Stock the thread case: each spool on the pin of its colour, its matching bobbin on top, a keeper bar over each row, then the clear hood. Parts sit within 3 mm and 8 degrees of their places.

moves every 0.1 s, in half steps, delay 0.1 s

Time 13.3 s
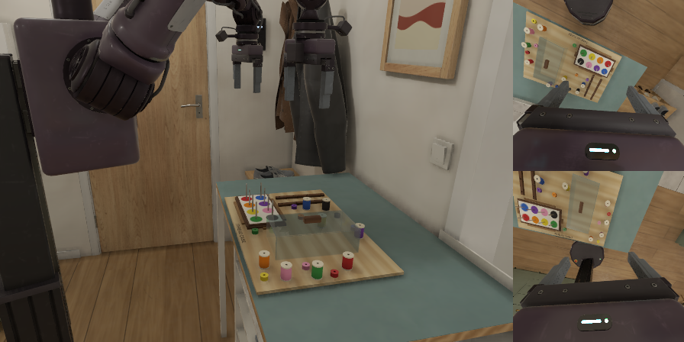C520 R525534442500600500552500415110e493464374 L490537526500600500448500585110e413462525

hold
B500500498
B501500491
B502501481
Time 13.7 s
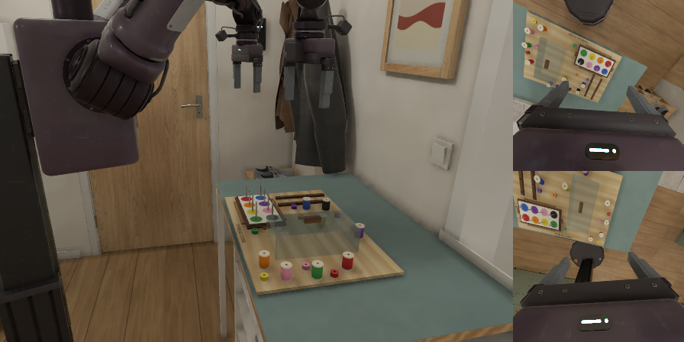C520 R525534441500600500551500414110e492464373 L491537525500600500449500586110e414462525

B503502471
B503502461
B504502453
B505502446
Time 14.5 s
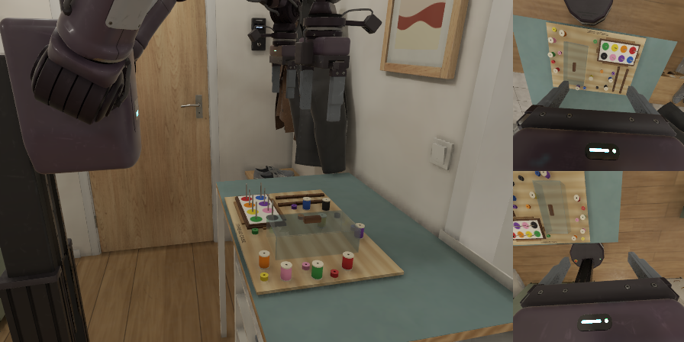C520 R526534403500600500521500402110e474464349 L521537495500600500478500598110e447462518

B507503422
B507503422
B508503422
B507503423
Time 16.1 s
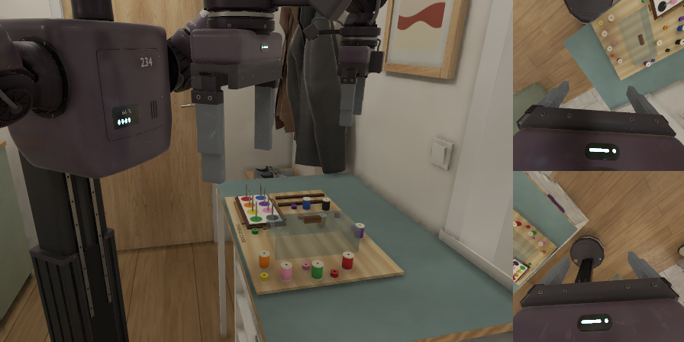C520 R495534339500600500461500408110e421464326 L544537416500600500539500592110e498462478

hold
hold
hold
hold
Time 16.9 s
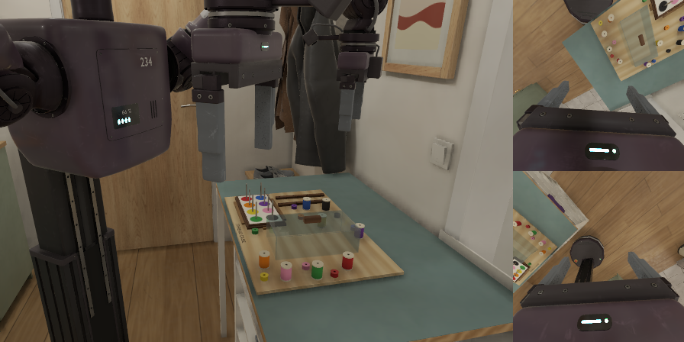C520 R495534339500600500461500408110e421464326 L544544417500600500540500592110e501464480

L493600521498506500500
L490606525498506500460
L488604524500506500460e545564525
L488604524500506498473e543570523
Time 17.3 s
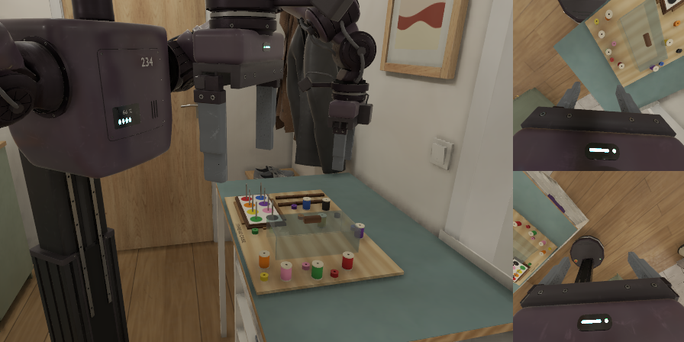C520 R496534339500600500461500408110e421463326 L542567422499600500544500590053e510476487

L488606524500506498500e537570520
L488606524500506500500e534574518
L490604525498508500500e530578517
L490606527500508500500e524574514
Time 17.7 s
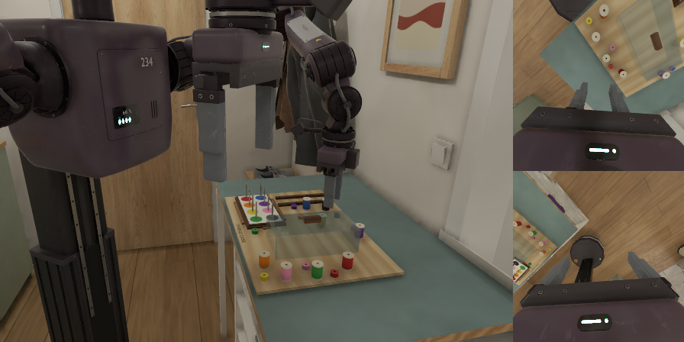C520 R496534339500600500461500408110e421464326 L540591427500600500548500588040e517492492

L490604525500506500500e521576509
L488606524500506500500
L488604524500506498500
L491594521498506498500
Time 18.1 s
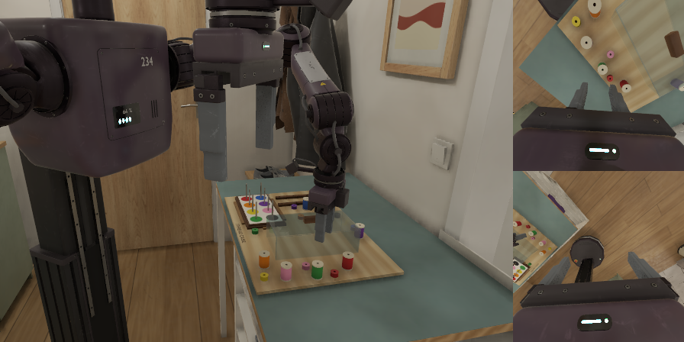C520 R496534339500600500461500408110e421463326 L538612432499600501552500585040e520504493

L491578517498504500500e504558499
L494546511e502542500
L497518506
hold
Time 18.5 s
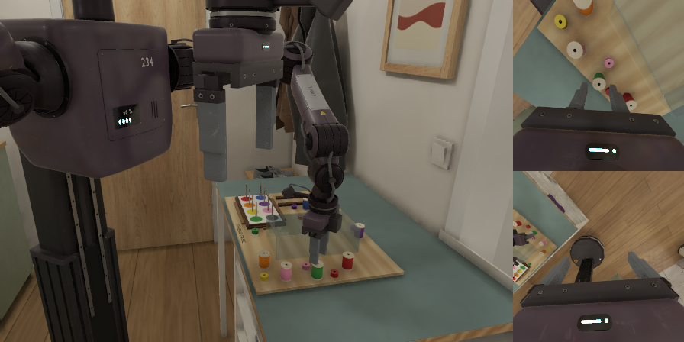C520 R496534339500600500461500408110e421463326 L537627435500600500554500584040e521515494

L496500501
hold
hold
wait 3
L496496501
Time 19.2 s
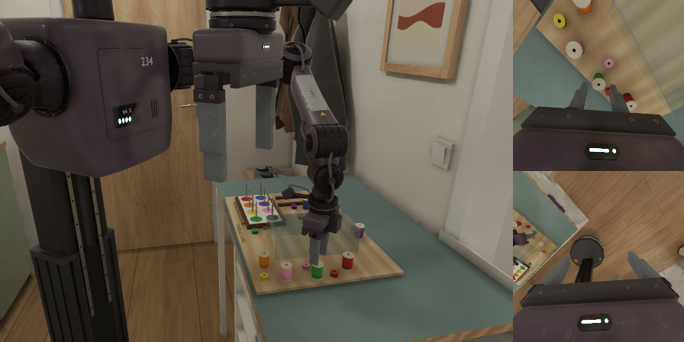C520 R496534339500600500461500408110e421463326 L537627435500600500554500584040e521515494

hold
hold
hold
L498510502
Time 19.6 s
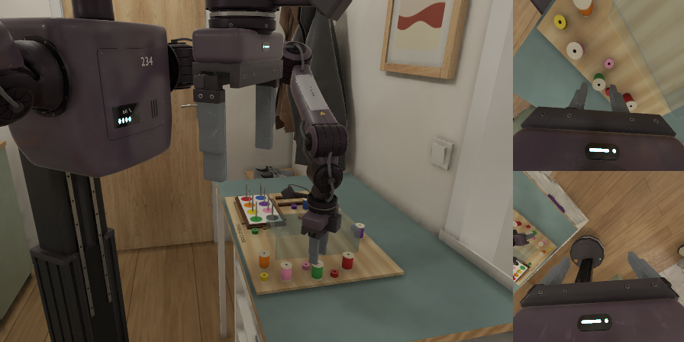C520 R496534339500600500461500408110e421463326 L537627435500600500554500584040e521515494

L498526502e503528492
L498542502e501544492
L498550500
L498538500
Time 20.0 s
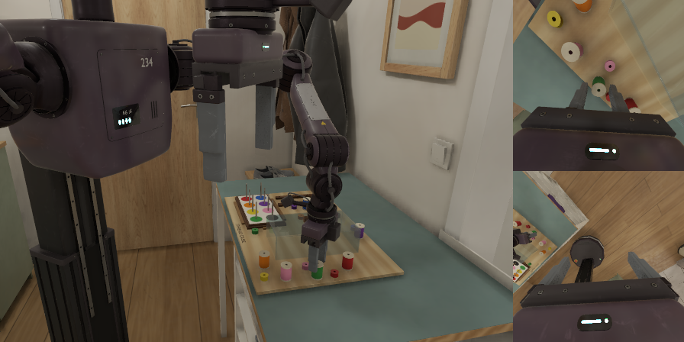C520 R496534339500600500461500408110e421464326 L537635435500600500554500584040e521522493

L498520500
L498506502
hold
hold
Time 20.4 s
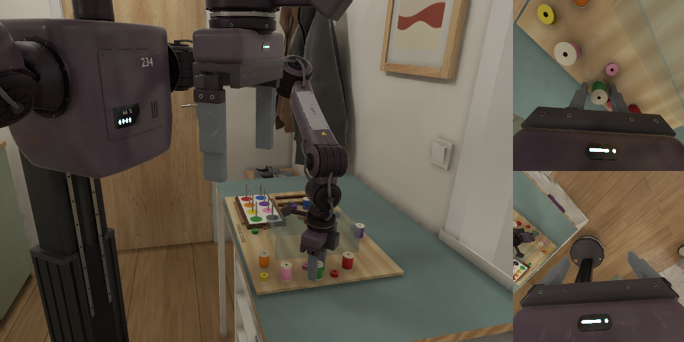C520 R496534339500600500461500408110e421464326 L537638435500600500554500584040e521524493

L498498500500502500460
hold
hold
L498500502
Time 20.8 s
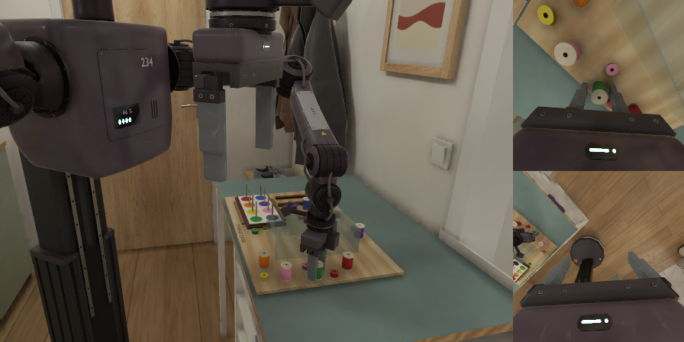C520 R496534339500600500461500408110e421464326 L537638435500600500555500584040e521524492

hold
hold
hold
hold
L500476500
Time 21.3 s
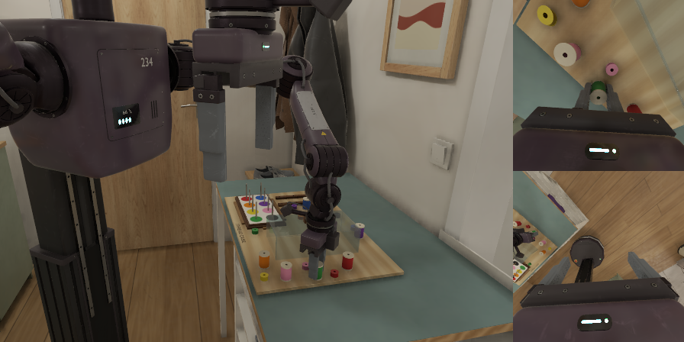C520 R496534339500600500461500408110e421464326 L537638435500600500555500584027e521524492

L498452502500498500500
L492434511
Re510500504 L486426524e492458535
L472428548
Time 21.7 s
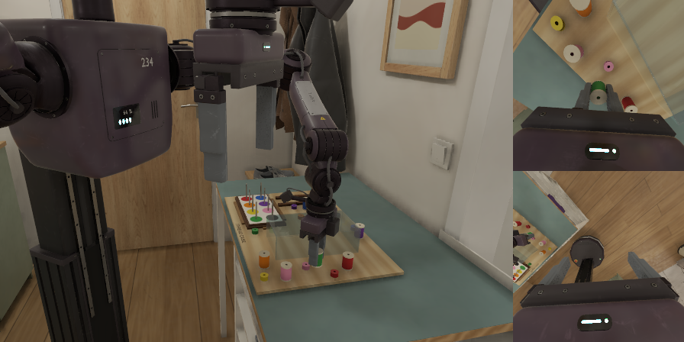C520 R496534339500600500461500408110e421464326 L536627436500600500554500584027e520520496

L458438572
L451458587
L449474593
L448490595
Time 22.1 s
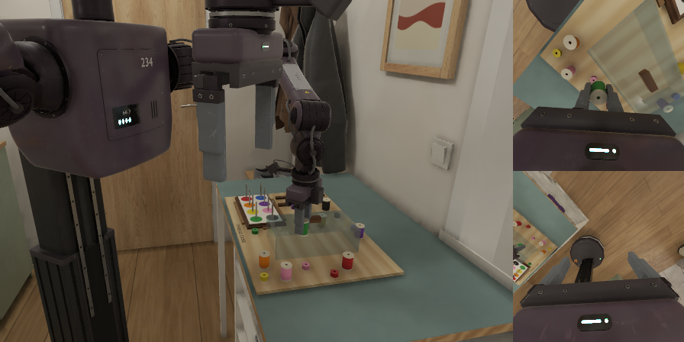C520 R495534339500600500461500408110e421464326 L526615455500600500554500584027e510513520

L449502591
L447508589
L447508591
L447504593
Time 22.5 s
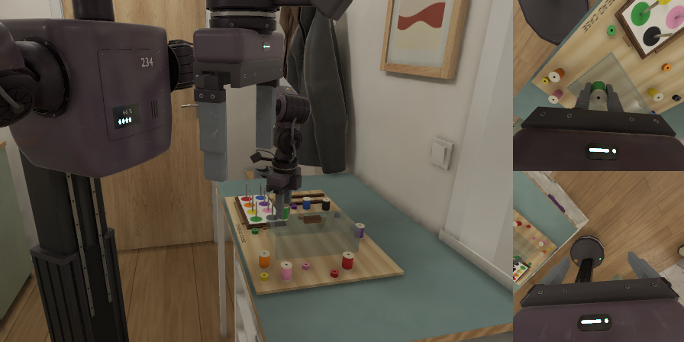C520 R496534339500600500461500408110e421464326 L515616475500600500554500584027e492517539

L447500591
L447496589e380518554
L449496587e380506539
L457496576e399492524
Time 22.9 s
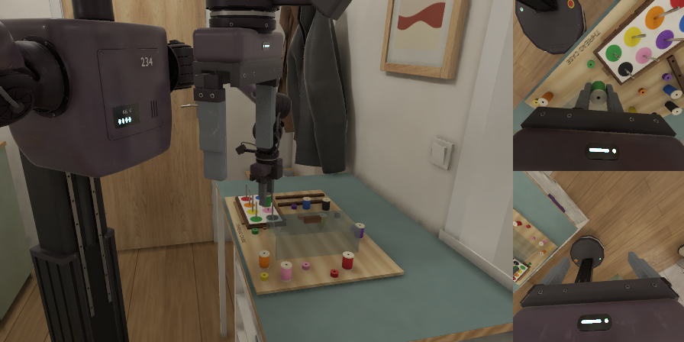C520 R496534340500600500461500408110e422464326 L504616496500600499554501584027e464521552

L466496559
L478498537
L487500518
hold
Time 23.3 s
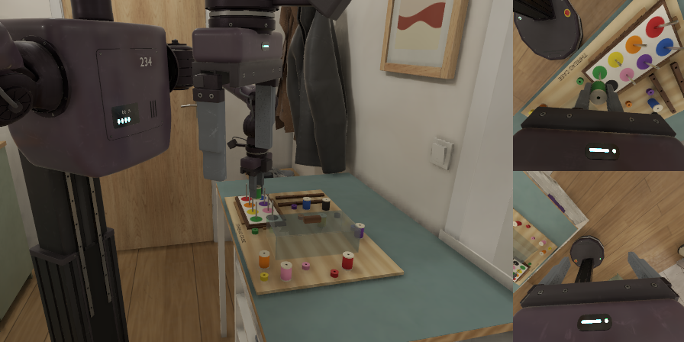C520 R495534339500600500461500408110e422464326 L499616505500600500554500584027e452519554

hold
hold
hold
hold
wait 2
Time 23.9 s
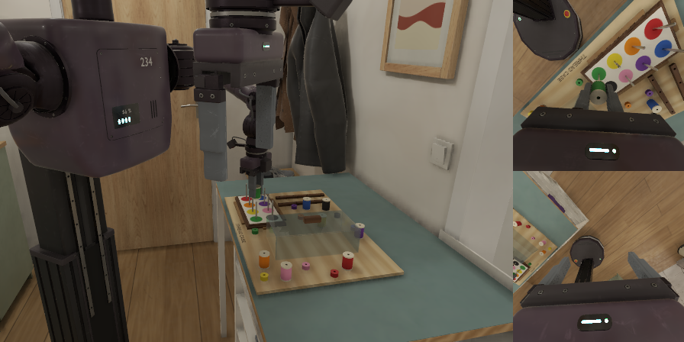C520 R496534339500600500461500408110e422464326 L498616505500600500554500584027e450519554

L496498497
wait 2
L498498500
L498500500
L498508500
L498516502
L498520502
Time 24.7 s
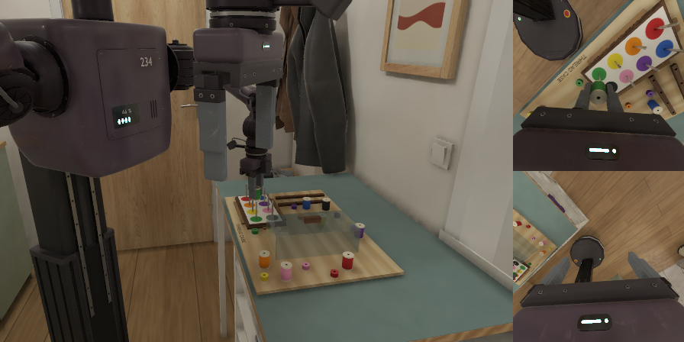C520 R496534339500600500461500408110e422464326 L498618505500600500554500584027e451519554

L498520500
hold
L496502499
hold
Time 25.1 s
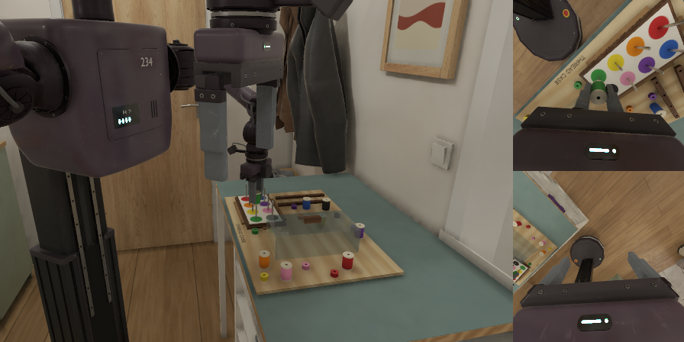C520 R496534340500600500461500408110e422464326 L499621505500600500554500584027e453519554

hold
L498520500
L498542498
L498554498
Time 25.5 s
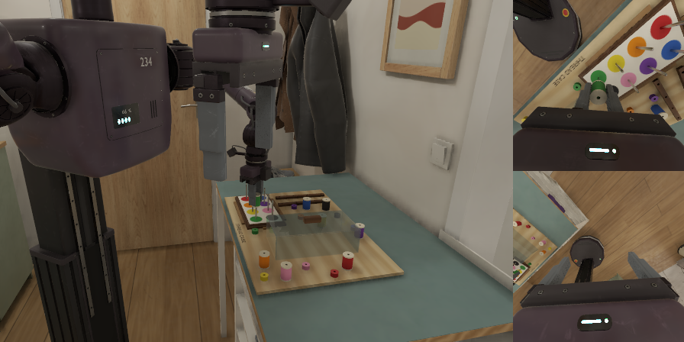C520 R495534339500600500461500408110e422464326 L499626505500600500554500584027e456519553

L498554500
L498538500e540494492
L498516500500500498513
L496504499
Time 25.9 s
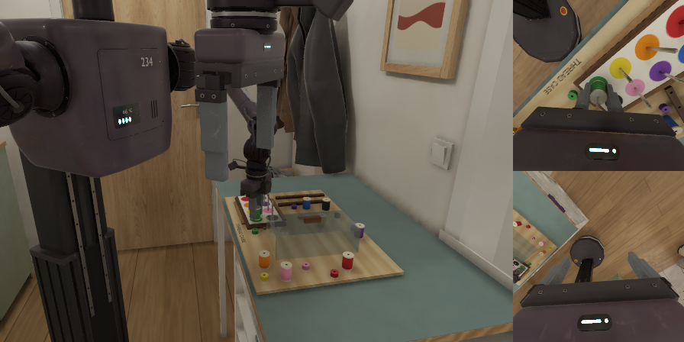C520 R496534340500600500461500408110e422464326 L499634505500600500554500584027e463518552

hold
hold
hold
hold
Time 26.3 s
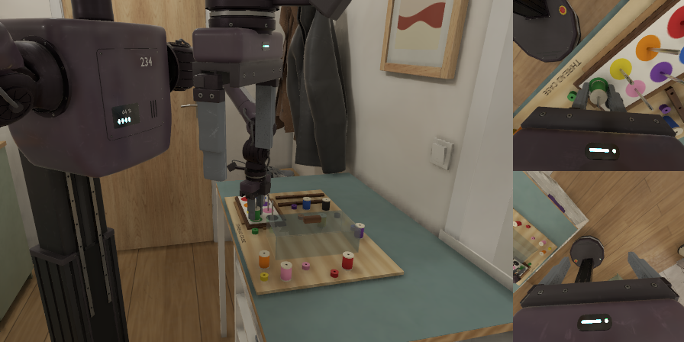C520 R496534339500600500461500408110e422464326 L498635505500600500554500584040e463518552

hold
hold
L498474498
L498448498
L496432499
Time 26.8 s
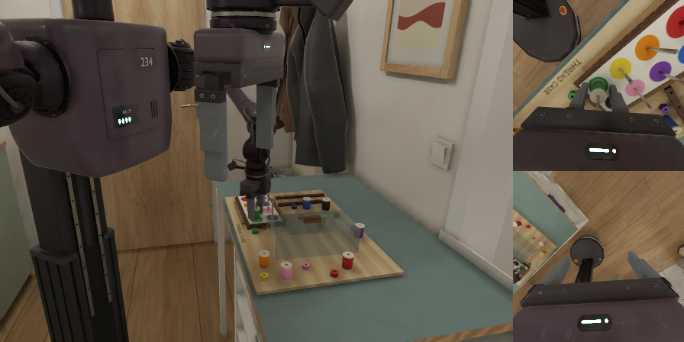C520 R496534340500600500461500408110e422464326 L499631505500600500554500584040e459517553

L498430500
L505442505500502502500
L518462513500504502500
L543482525500508500500
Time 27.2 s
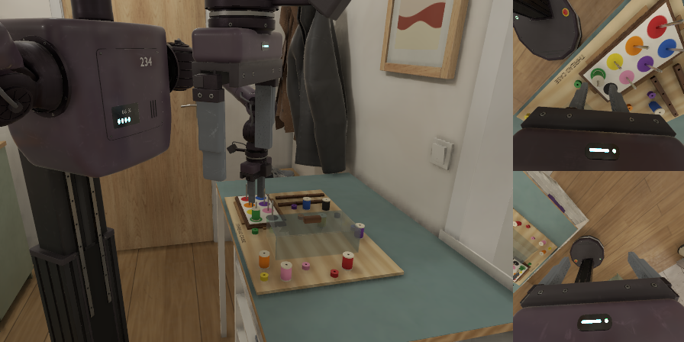C520 R495534339500600500461500408110e422464326 L499618506500600500555500584040e453516554

L563500538502510500500
L574512546502512500500
L577520549500514500500e545510495
L579526549500514498500
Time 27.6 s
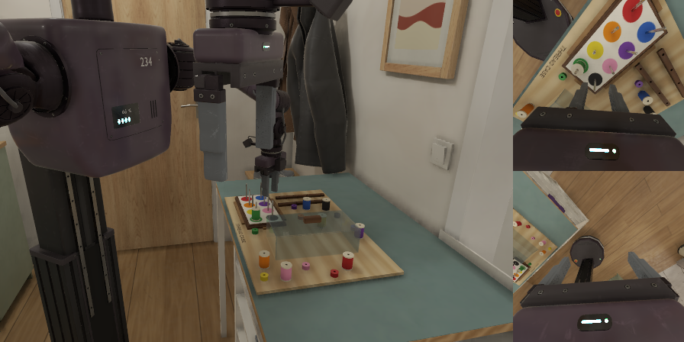C520 R496534339500600500461500408110e422464326 L514618515499600500562500579040e461517553

L577528549500514498500
L576526547500514500500
L574522546500514500500
L566514541500512498500
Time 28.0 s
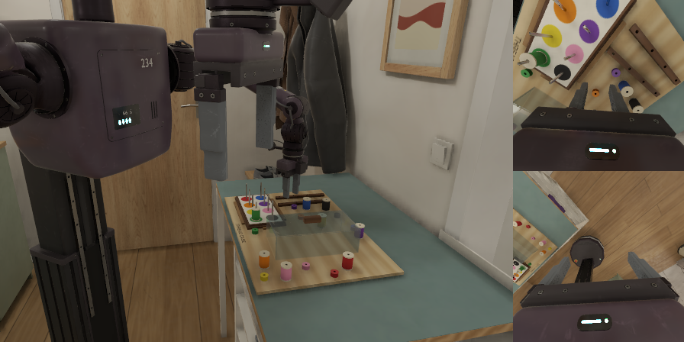C520 R496534340500600500461500408110e422464326 L530624524499600500569501572040e471518550

L551508533502508498500
L531502519502504498500
L513496508500502498500
L502496502
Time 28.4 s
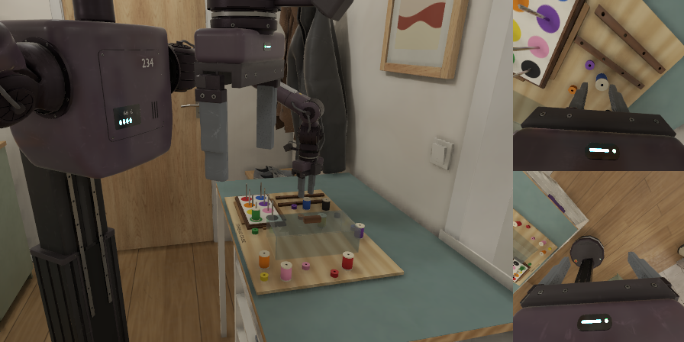C520 R496534339500600500461500408110e421464326 L543627532500600500574500567040e480520546

hold
L498498500
hold
hold
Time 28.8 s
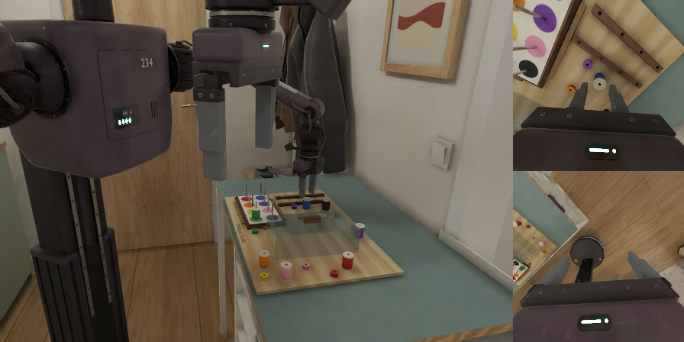C520 R496534339500600500461500408110e421464326 L543627532500600500574500567040e480520546

hold
L496508499
L496524501
L498542502
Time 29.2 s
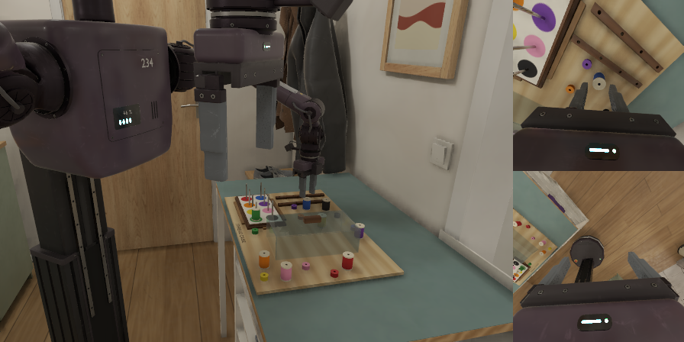C520 R496534339500600500461500408110e421464326 L543628532500600500574500567040e480520546

L498550500
L498538500
L496518497
L496504497
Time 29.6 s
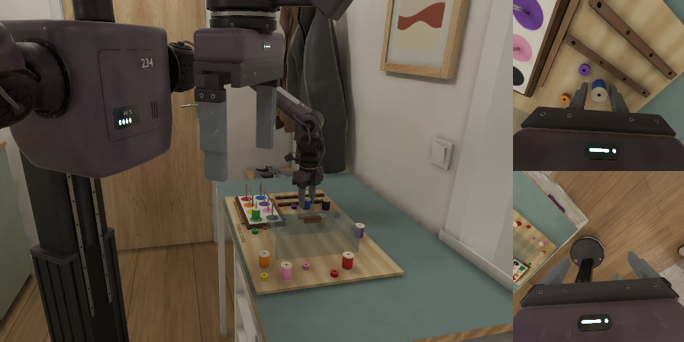C520 R496534339500600500461500408110e421464326 L543638533500600500574500567040e485522544

hold
hold
L498498500500500500460
hold
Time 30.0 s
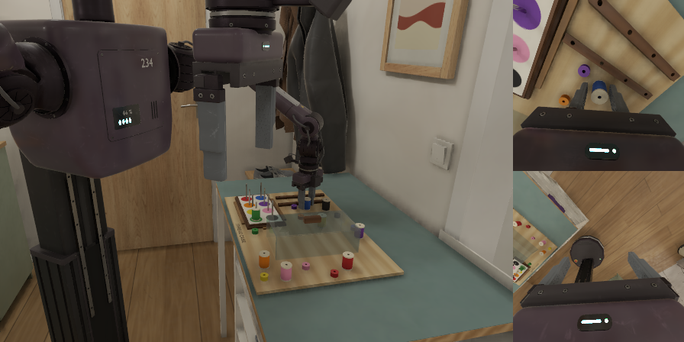C520 R496534339500600500461500408110e421464326 L543638532500600500574500567040e485522544

hold
hold
hold
hold
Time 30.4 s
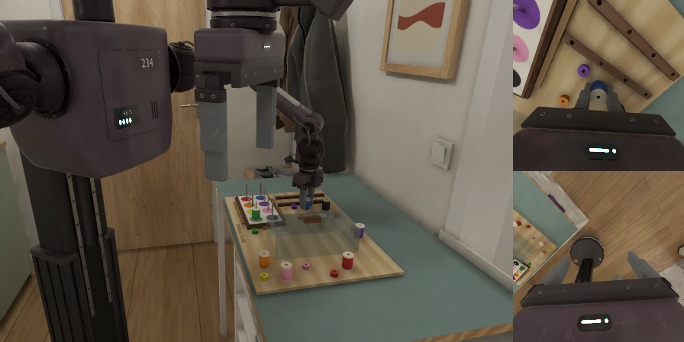C520 R496534339500600500461500408110e421464326 L543638532500600500574500567026e485522544

hold
hold
L498478500
L496458499
L488452502
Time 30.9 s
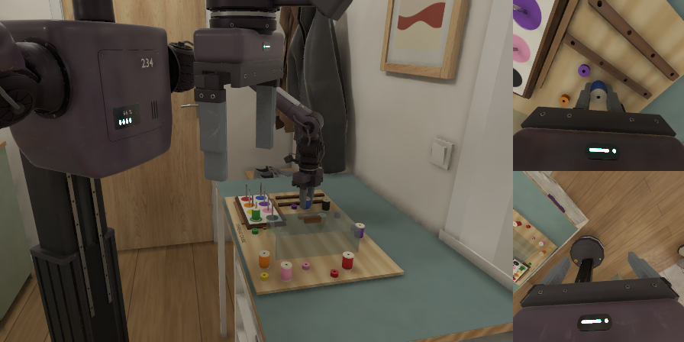C520 R496534339500600500461500408110e421464326 L543635532500600500574500567025e483521545

L474454508
L448456518
Re506498503 L425458526e422488530
L410460530e408492528
